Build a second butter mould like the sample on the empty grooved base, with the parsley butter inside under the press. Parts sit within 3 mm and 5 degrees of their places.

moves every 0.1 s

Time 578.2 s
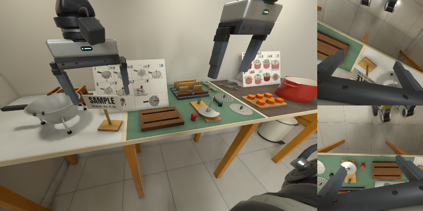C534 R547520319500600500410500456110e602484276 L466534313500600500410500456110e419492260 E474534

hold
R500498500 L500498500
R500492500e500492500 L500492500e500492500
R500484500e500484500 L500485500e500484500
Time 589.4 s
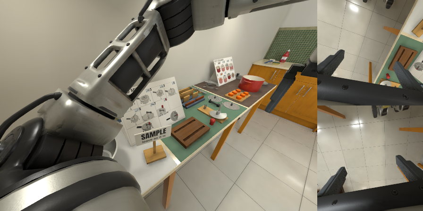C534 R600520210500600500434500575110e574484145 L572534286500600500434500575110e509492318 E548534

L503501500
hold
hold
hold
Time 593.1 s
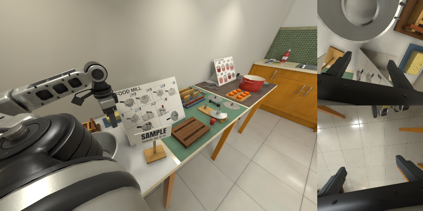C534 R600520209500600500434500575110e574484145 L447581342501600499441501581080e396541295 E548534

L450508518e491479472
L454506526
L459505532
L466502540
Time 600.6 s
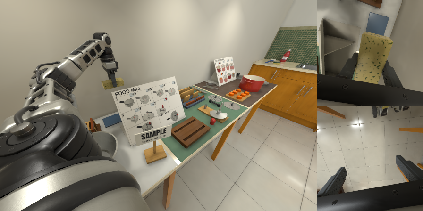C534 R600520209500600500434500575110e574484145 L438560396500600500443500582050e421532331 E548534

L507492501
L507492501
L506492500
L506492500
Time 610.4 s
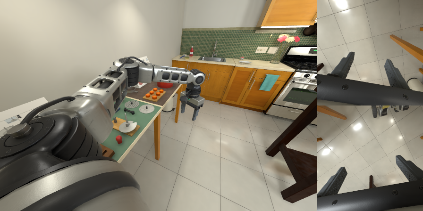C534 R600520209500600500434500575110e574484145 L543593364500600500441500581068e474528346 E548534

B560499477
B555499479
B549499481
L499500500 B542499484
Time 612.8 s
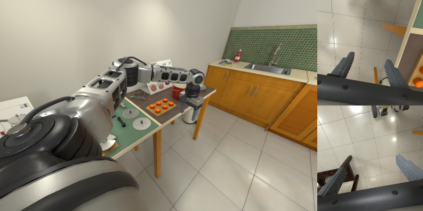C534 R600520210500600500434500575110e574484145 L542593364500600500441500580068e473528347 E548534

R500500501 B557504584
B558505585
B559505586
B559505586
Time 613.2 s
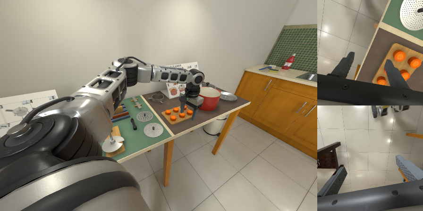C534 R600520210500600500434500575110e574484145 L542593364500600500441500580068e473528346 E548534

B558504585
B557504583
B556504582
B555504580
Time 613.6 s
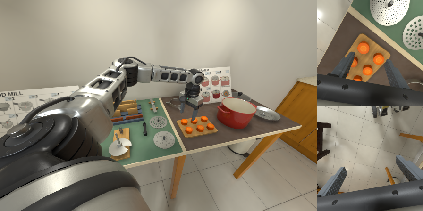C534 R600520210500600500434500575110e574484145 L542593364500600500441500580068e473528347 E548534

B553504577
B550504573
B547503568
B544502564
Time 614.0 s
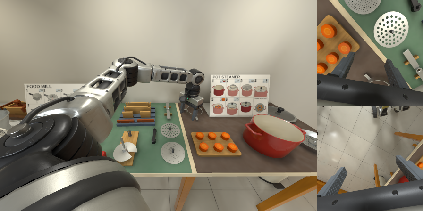C534 R600520210500600500434500575110e574484145 L542593364500600500441500580068e473528346 E548534

L500500500 B540502559
B536502554
L500500500 B533502548
R499500499 B529501542
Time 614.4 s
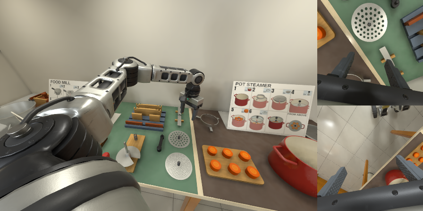C534 R600520210500600500434500575110e574484145 L542593364500600500441500580068e473528346 E548534

B524501535
L500500499 B519500528
B514500521
B509500514
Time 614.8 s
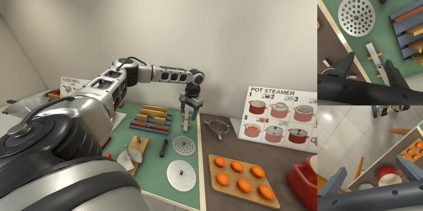C534 R600520210500600500434500575110e574484145 L543593364500600500441500580068e473528346 E548534

R500500498 L501499499500501500500 B505500507
hold
hold
L500500500
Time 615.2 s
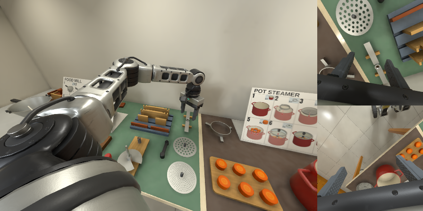C534 R600520209500600500434500575110e574484145 L543593364500600500441500581068e474528346 E548534

hold
hold
hold
L494500504500503500497
L487500510500506500500
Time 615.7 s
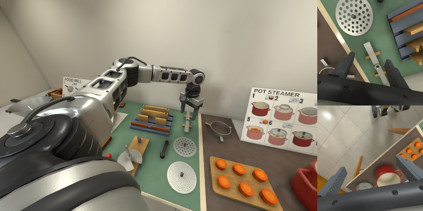C534 R600520209500600500434500575110e574485145 L542593365500600500443500582065e473528346 E548534

L478500518500510500497
L471500523500514500500
L465500527500517500497
L462500530500519500500
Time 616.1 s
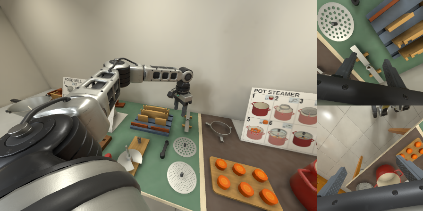C534 R600520209500600500434500575110e574485145 L531593374500600500459500591059e464529347 E548534

L461500531500519500497e477500498
L461499531500519500500e480500498
L461499531500519500497e483502498
L461500530500519501500e485502497
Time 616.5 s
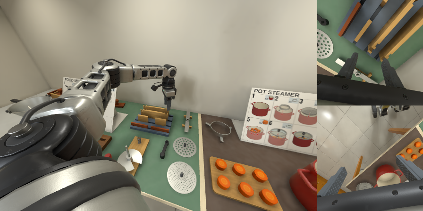C534 R600520209500600500434500575110e574485145 L514593387501600499487501599053e455530346 E548534

L461500530501519501497e488501498
L462499530501519500500
L464500529500518500497
L468500526500516500500
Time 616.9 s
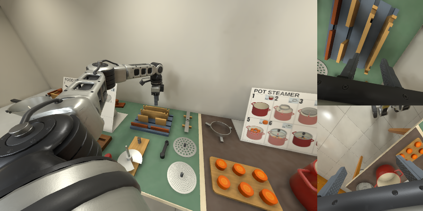C534 R600520209500600500434500575110e574485145 L498593400500600500514500599047e452531345 E548534

L476500519500513500497
L483500513501509500500
L492500507501504500497
hold
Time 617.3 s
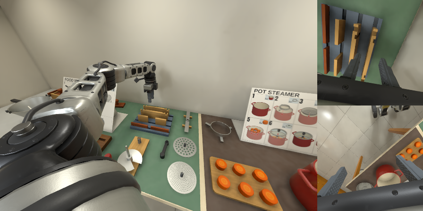C534 R600520209500600500434500575110e574485145 L490593406501600500527500596041e452532345 E548534

L500500500500500501497
hold
L500500500500500500497
hold
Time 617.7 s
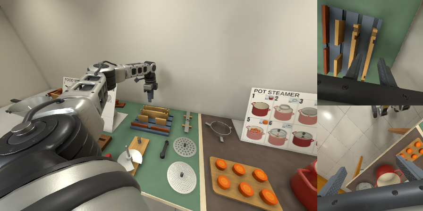C534 R600520209500600500434500575110e574485145 L490593406500600500527500596035e452532345 E548534

L503502499500500500497
L508507498
L515513496
L520521495
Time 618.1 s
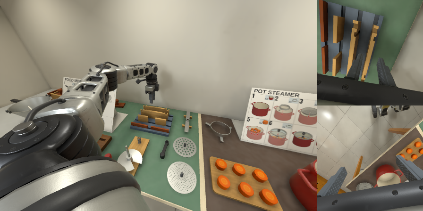C534 R600520209500600500434500575110e574485145 L493596406500600500527500596032e454533346 E548534

L519525495
L511527497
L503525499500500500497
L501521500e504506499
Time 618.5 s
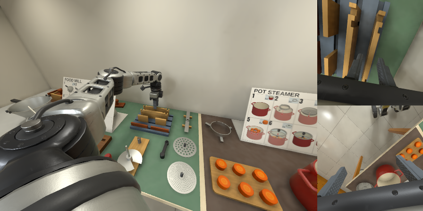C534 R600520209500600500434500575110e574485145 L498607404500600500527500596029e458537346 E548534

L500514500e502503499
L500506500
hold
hold
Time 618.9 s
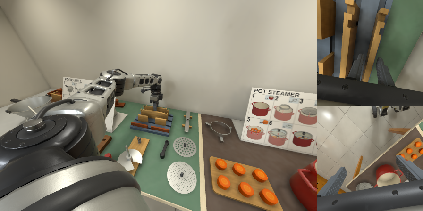C534 R600520209500600500434500575110e574484145 L498610404500600500527500596029e459538346 E548534

hold
hold
L500500500500500500471
hold
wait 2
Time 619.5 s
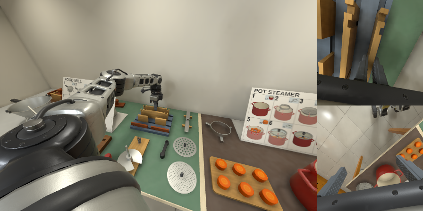C534 R600520209500600500434500575110e574484145 L498610404500600500527500596011e459538346 E548534

L500496500
L500489500
L500477500
L499464499500498500500
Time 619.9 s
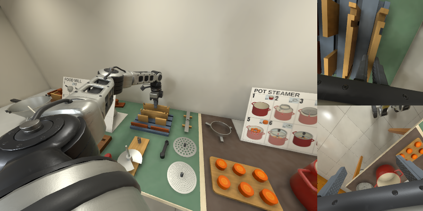C534 R600520209500600500434500575110e574484145 L498604404500600500527500596011e458536346 E548534

L498453496500496499500
L496448492500494500500e485478497
L493448487500489500500
L490450480500482500500
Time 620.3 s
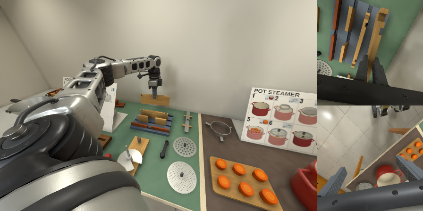C534 R600520209500600500434500575110e574484145 L496582400500600501514499599011e451528345 E548534

L486456473500477500500
L484466468499472500500
L482476465499469500500
L482485463499468500500
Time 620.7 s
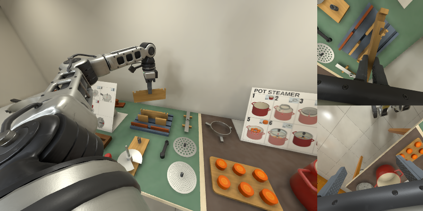C534 R600520209500600500434500575110e574484145 L489568386500600501473499596011e437526340 E548534

L482492464499468500500
L481497465499468500500
L480500466499467500500
L479501467499467500500
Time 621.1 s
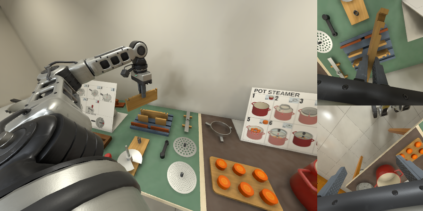C534 R600520209500600500434500575110e574484145 L481567371500600501432499573011e424531334 E548534

L477500470499468500500
L475500473499468500500
L474500475499468500500
L473501477499468500500e480517478
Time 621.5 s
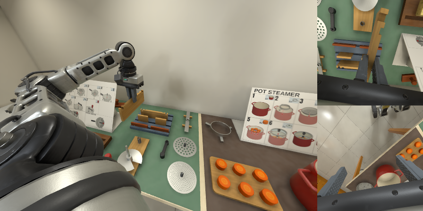C534 R600520209500600500434500575110e574484145 L470567360500600500406500534011e414536325 E548534

L471501480499468500500e481515477
L469500483499468500500e478507473
L467500485499468500500e478499470
L466500487500468500500e479495468
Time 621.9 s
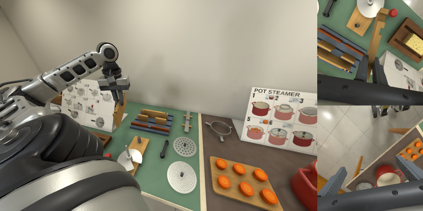C534 R600520209500600500434500575110e574485145 L456567353501600500401501487011e405540314 E548534

L464500490500468500500e480488466
L462500492500469500500e481483463
Re500498500 L461500495500469500500e484478463
L461503496500469500500e488471463
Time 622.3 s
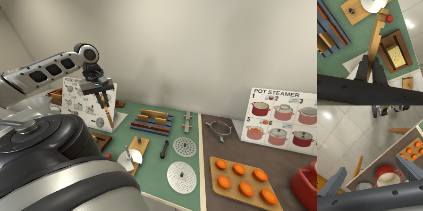C534 R600520209500600500434500575110e574484145 L440568350501600500418501443011e397533298 E548534

L460506496500468501500e491469463
L460510496500468500500e494481468
L461518496500469500500
L463530497500471500500
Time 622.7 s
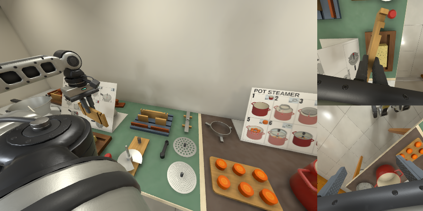C534 R600520209500600500434500575110e574484145 L423574349501600500453500412011e394525284 E548534

L470538497500476500500
L480543498500485501500
L490539499500492501500
L496530500e499509500
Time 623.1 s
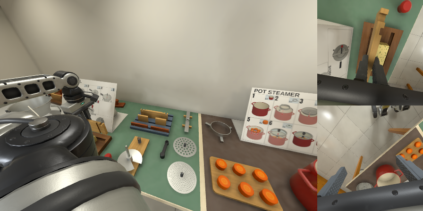C534 R600520209500600500434500575110e574484145 L415591348500600500472500404011e393527280 E548534

L499518500
L500508500
hold
hold
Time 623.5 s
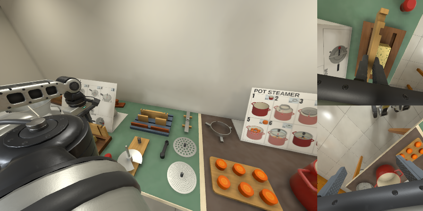C534 R600520209500600500434500575110e574484145 L415595348500600500471500404011e393529281 E548534

L495499502500499499500
L489501505499499498500
L484509506498499497500
L482516506499500496500
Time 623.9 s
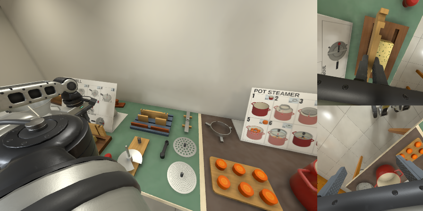C534 R600520209500600500434500575110e574484145 L410597350503600498473499404011e393530282 E548534

L485519505500500497500
L490518502499500498500
L495516501
L498512501
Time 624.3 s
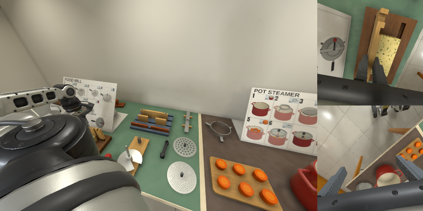C534 R600520209500600500434500575110e574484145 L406605351506600497473499404011e393532283 E548534

L498507501
L497504501
L499504500501500502500
L501504500502500503500
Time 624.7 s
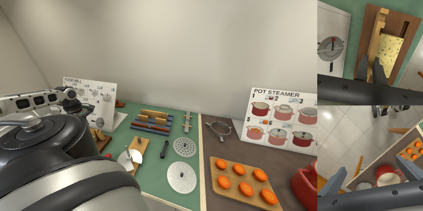C534 R600520209500600500434500575110e574484145 L406607351504600498473499404011e393533284 E548534

L502505499502500504500
L502506499501500503500
L502505499
hold
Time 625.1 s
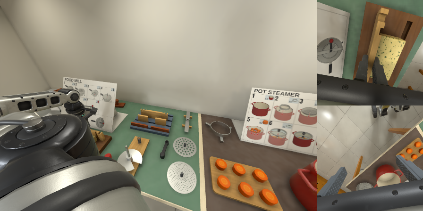C534 R600520209500600500434500575110e574484145 L407609351500600500473500404011e393532284 E548534

hold
hold
L501501500499500500519
hold
L500500500
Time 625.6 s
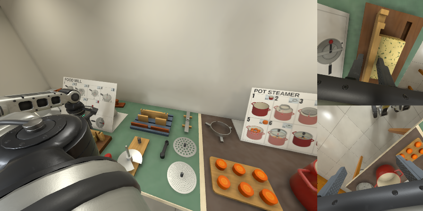C534 R600520209500600500434500575110e574484145 L407609351500600499472499404030e393532284 E548534

hold
L499496500
L500489500e499502495
Re500500500 L502479501e499498495
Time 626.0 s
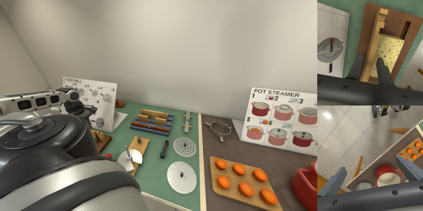C534 R600520209500600500434500575110e574484145 L407607351500600499473499404030e393532284 E548534

L506468503e500493498
L517466506500500500500
L531473512
L542484517
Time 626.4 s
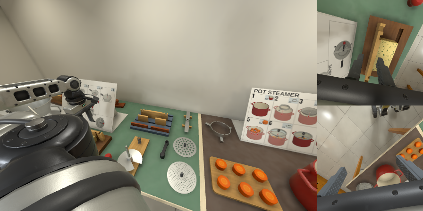C534 R600520209500600500434500575110e574485145 L414594354500600500473500404030e393529286 E548534

L547493520
L549499520
L549501520e513507538
L548501520
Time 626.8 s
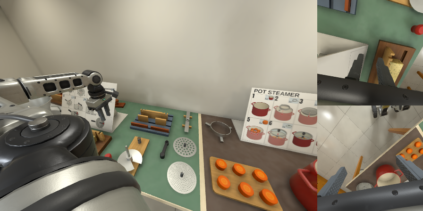C534 R600520209500600500434500575110e574484145 L434593362500600499473499404030e398530301 E548534

L548500520
L549500520
L549500520501500500500
L548500520
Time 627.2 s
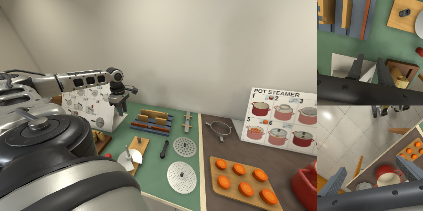C534 R600520209500600500434500575110e574484145 L455593371500600499473499404030e407531317 E548534

L548500519
L549501519
L549500520
L548500520
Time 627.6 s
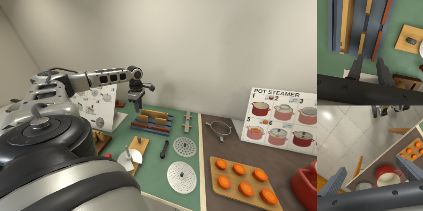C534 R600520209500600500434500575110e574484145 L476593379500600499473499404030e422534332 E548534

L548500520
L546500519e542503524
L543500517e540499519
L535500514e533499513
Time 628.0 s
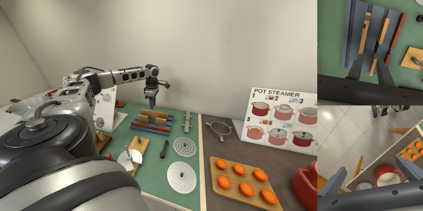C534 R600520209500600500434500575110e574484145 L496593387500600499473499404030e440536342 E548534

L525500510e526502509
L514500506
L506500503
hold
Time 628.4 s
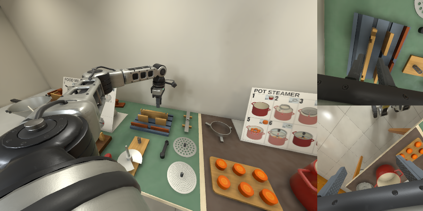C534 R600520209500600500434500575110e574484145 L503593390500600500473500404030e447536344 E548534

hold
hold
L494505501
L487511503
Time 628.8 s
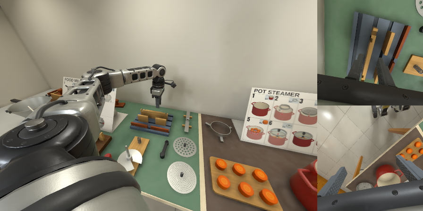C534 R600520209500600500434500575110e574484145 L502594390500600500473500404030e447537344 E548534

L481519505
L480524506
L486526504
L494525502
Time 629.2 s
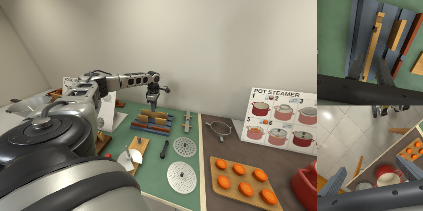C534 R600520209500600500434500575110e574484145 L495604392500600500473500404030e443539343 E548534

L499522500
L500518500
L500511500
hold
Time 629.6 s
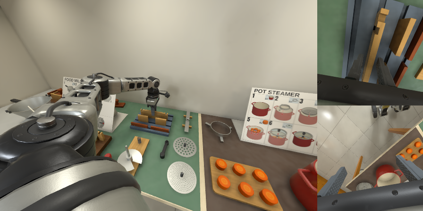C534 R600520209500600500434500575110e574484145 L495611392500600500473500404030e444541343 E548534

hold
hold
L500499500500500500470
hold
hold
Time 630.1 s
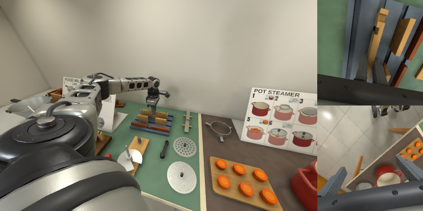C534 R600520209500600500434500575110e574484145 L495611392500600500473500404011e444541343 E548534

hold
L499496500
L500490500
L500480500
L500469500
